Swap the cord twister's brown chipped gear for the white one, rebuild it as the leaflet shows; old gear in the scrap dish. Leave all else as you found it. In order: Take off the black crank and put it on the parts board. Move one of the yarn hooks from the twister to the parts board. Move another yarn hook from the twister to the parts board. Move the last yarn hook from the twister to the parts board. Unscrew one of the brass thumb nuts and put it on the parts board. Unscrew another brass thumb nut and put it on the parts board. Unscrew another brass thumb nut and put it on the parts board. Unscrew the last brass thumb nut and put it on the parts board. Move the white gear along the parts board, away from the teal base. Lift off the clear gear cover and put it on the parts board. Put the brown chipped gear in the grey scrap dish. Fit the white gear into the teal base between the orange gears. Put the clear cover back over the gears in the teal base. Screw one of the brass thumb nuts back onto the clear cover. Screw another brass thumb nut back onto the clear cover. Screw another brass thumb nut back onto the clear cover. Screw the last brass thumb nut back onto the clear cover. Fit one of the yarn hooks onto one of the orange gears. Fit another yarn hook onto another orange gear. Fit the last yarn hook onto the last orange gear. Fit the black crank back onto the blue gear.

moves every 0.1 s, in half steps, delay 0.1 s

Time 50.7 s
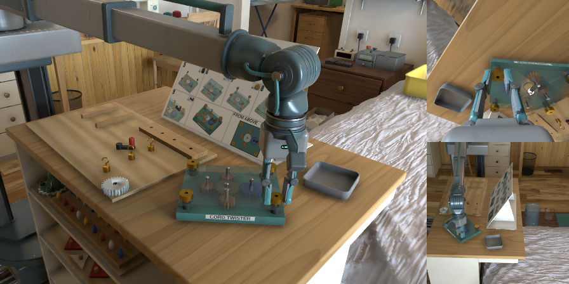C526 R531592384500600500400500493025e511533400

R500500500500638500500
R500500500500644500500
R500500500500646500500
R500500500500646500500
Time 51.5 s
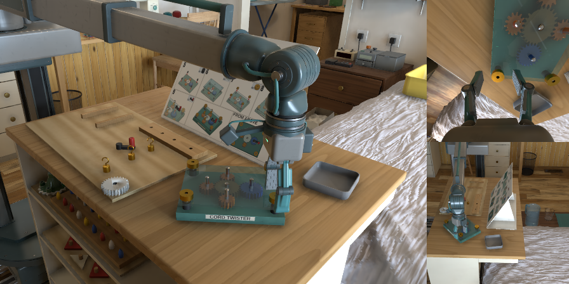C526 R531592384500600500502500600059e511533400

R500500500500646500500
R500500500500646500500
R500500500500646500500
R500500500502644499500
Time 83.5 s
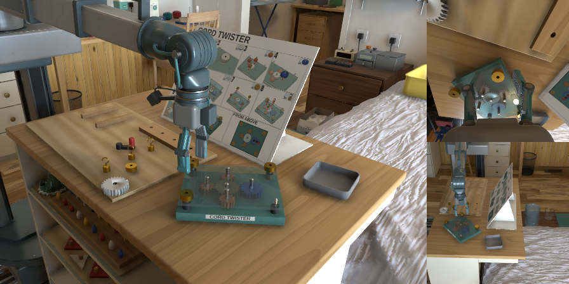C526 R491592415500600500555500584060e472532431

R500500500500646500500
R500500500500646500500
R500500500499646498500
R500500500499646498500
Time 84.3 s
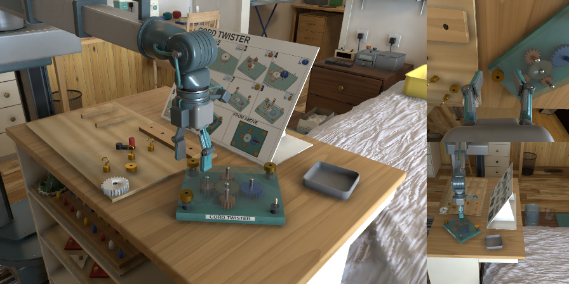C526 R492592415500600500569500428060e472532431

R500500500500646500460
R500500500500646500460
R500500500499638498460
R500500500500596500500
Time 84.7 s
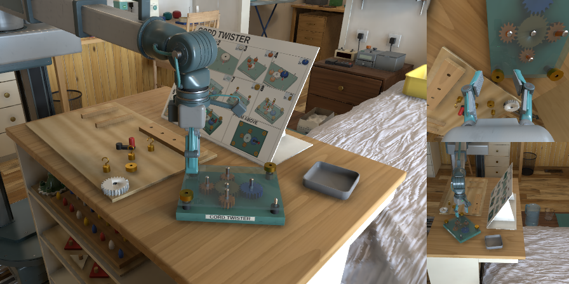C526 R491592415500600500487500401057e472532431

R500500500500548500460
R500500500500514500460
hold
hold
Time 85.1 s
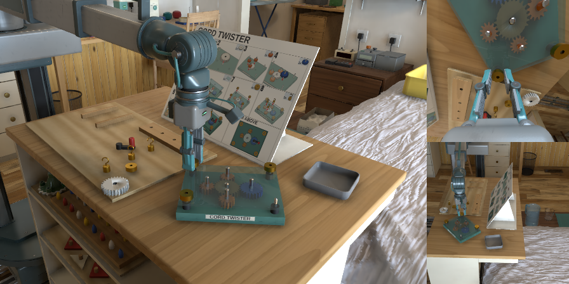C526 R492592415500600500457500410025e472532431

hold
hold
R500500500500450500500
R500500500500400500500
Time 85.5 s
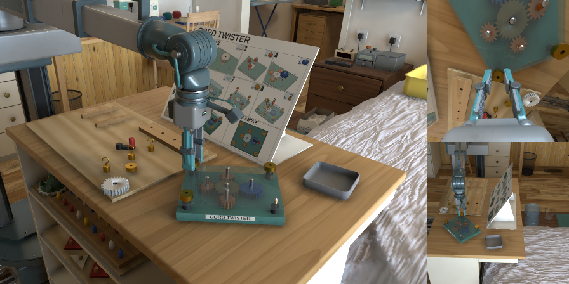C526 R492592415500600500459500409024e472532431

R500500500500366500500
R500500500500358500500
R500500500500356500500
R500500500500354500504
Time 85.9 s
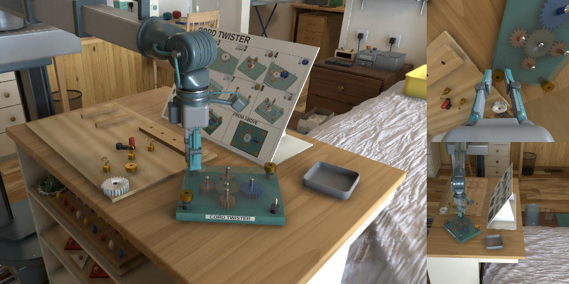C526 R492592415500600500536500407024e472532431

R500500500500354500500
R500500500500354500500
R500500500500354500500
R500500500498354501500
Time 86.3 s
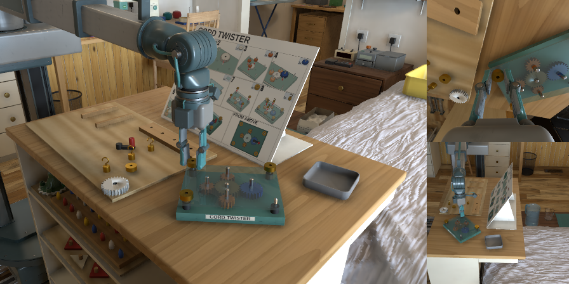C526 R491592415500600500595500470025e472532431

R500500500498354501500
R500500500500354500500
R500500500500354500500
R500500500500354500500
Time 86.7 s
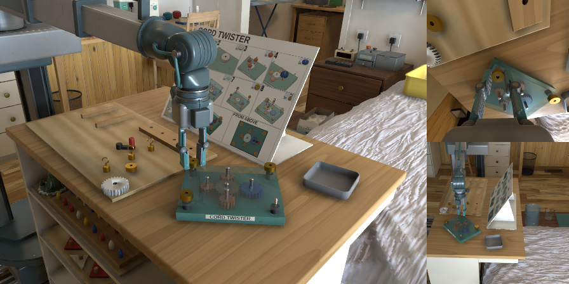C526 R491592415500600500583500556025e472532431

R500500500500354500500
R500500500500354500500
R500500500500354500500
R500500500498354501500
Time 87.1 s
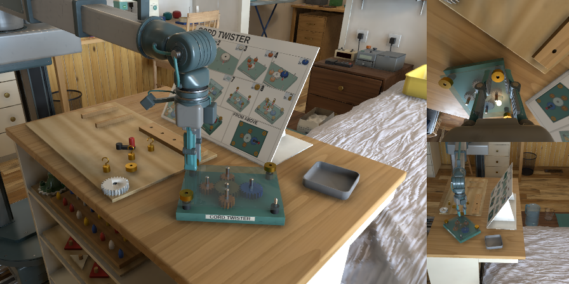C526 R491592415500600500508500600025e472532431

R500500500498354501500
R500500500498354501500
R500500500500354500500
R500500500500356500500
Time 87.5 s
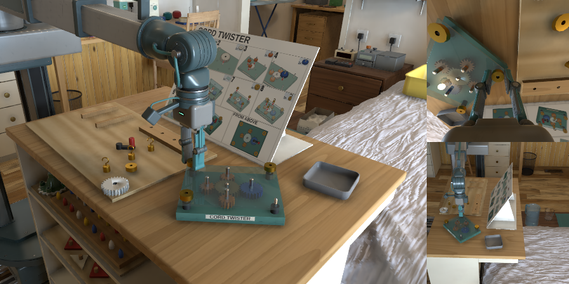C526 R491591415500600500427500569025e472532431

R500500500500356500500
R500500500500370500535
R500500500500452500500
R500500500500548500500
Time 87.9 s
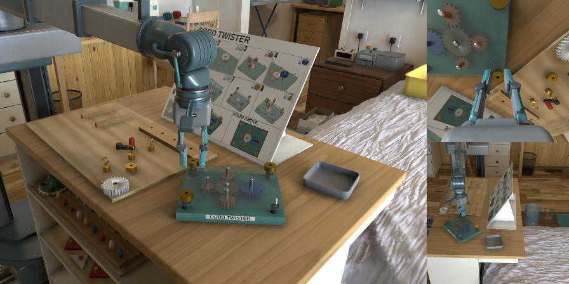C526 R491591415500600500400500493025e472532431

R500500500500616500500
R500500500500640500500
R500500500500644500500
R500500500500644500500
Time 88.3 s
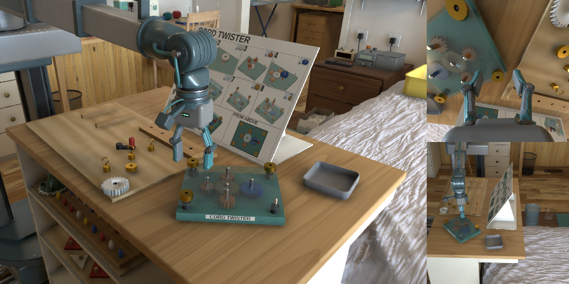C526 R491591415500600500416500555060e472532431

R500500500500646500500
R500500500500646500500
R500500500500646500500
R500500500500646500500
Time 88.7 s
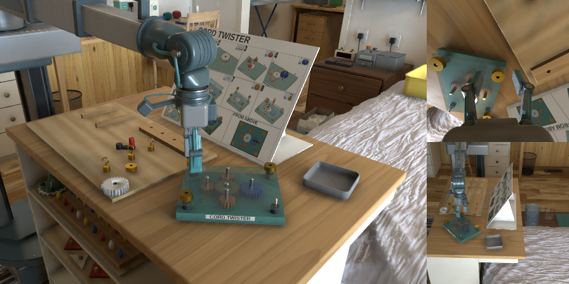C526 R491591415500600500491500600060e472532431

R500500500500646500500
R500500500500646500500
R500500500499644498500
R500500500499644498500
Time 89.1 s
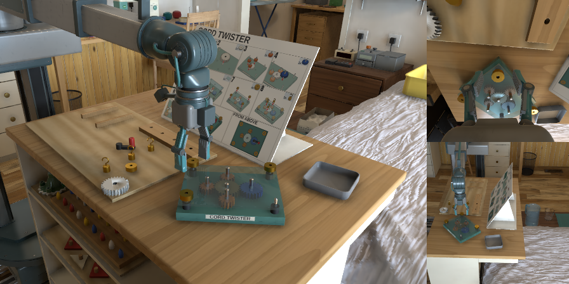C526 R491591415500600500572500569060e472532431

R500500500500646500500
R500500500502646499500
R500500500502646499500
R500500500500646500500
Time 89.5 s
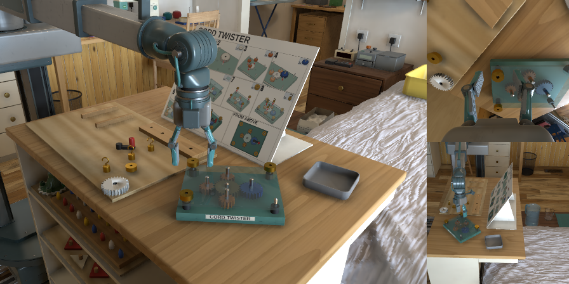C526 R492591415500600500599500487060e472532431

R500500500500646500500
R500500500500646500500
R500500500499644498500
R500500500499644498460
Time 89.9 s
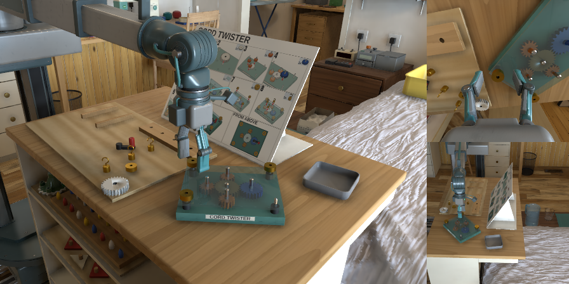C526 R491591415500600500552500414060e472532431

R500500500500646500460
R500500500502638499460
R500500500500596500460
R500500500500548500460
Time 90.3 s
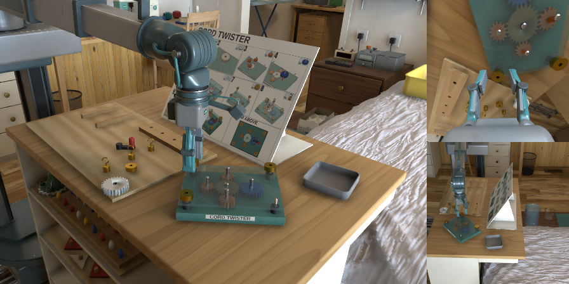C526 R491591415500600500469500405038e472532431

R500500500500516500469
hold
R500500500500500500500
hold
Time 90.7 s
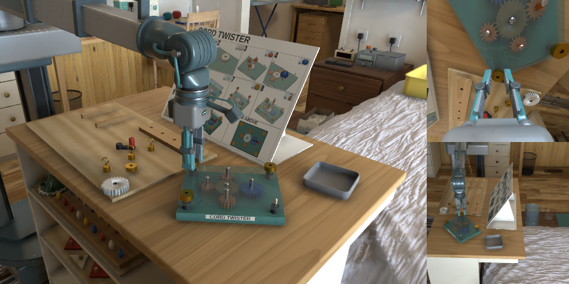C526 R491591415500600500457500410024e472532431

hold
R500500500500452500500
R500500500500406500500
R500500500500374500500
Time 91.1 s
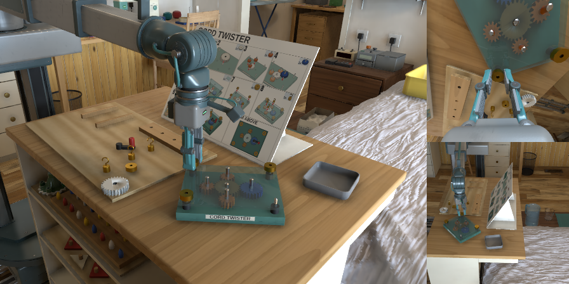C526 R491591415500600500471500404024e472532431

R500500500500366500500
R500500500500362500500
R500500500498362501500
R500500500498362501500
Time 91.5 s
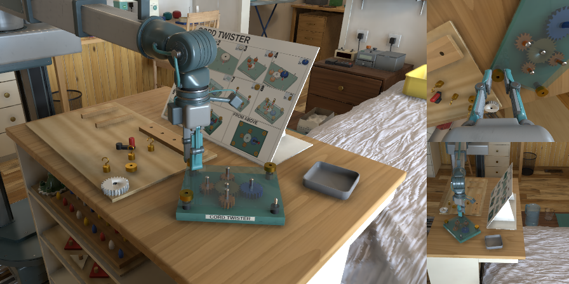C526 R491591415500600500551500414024e472532431

R500500500498362501500
R500500500500362500500
R500500500500364500500
R500500500500364500500
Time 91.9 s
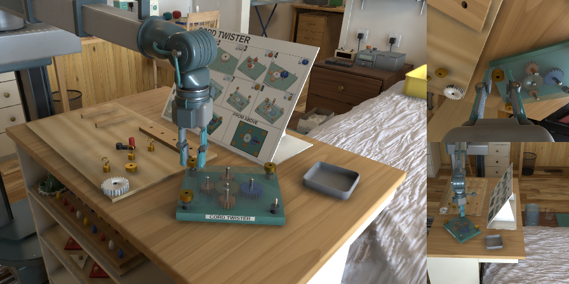C526 R491591415500600500598500481024e472532431

R500500500500362500500
R500500500500362500500
R500500500500362500500
R500500500500362500500
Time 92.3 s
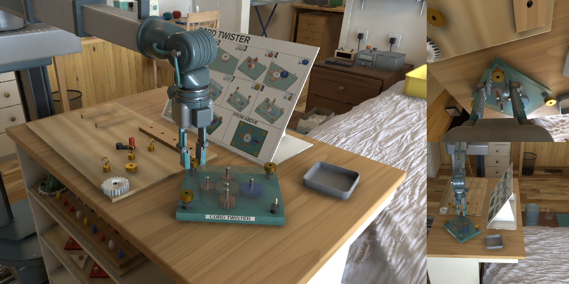C526 R491591415500600500579500561024e472532431

R500500500500362500500
R500500500498364501500
R500500500498364501500
R500500500498362501500
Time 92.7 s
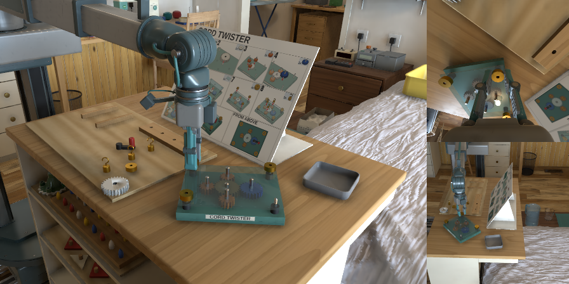C526 R491591415500600500508500600024e472532431

R500500500500362500500
R500500500500362500500
R500500500500362500500
R500500500498362501500
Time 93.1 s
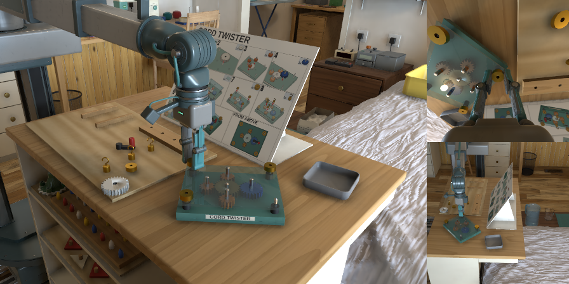C526 R491591415501600500430500572023e472532431

R500500500498362501500
R500500500498364501500
R500500500500370500500
R500496500500410500500
